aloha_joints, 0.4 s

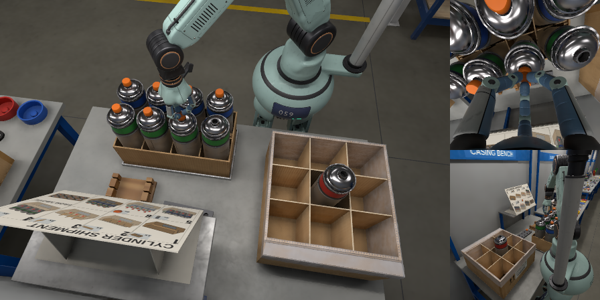R joints 53 23 104 4 51 -99, 295 -380 356, 0 0 -100, 72 69 0, 9, tips 0 -13 147, 11 6 146, -11 6 146. Torso joints 322. Base. Camera 792 -156 1083, -47 -7 -88, -16 99 0
[0.919, 0.394, 1.813, 0.068, 0.898, -1.729, 0.06, 0.000, -0.013, 0.147, 0.011, 0.006, 0.146, -0.011, 0.006, 0.146, 0.322, 0.000, 0.000, 0.000]

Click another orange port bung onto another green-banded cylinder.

[0.919, 0.395, 1.813, 0.068, 0.898, -1.728, 0.12, 0.000, -0.018, 0.147, 0.016, 0.011, 0.148, -0.017, 0.011, 0.148, 0.322, 0.000, 0.000, 0.000]
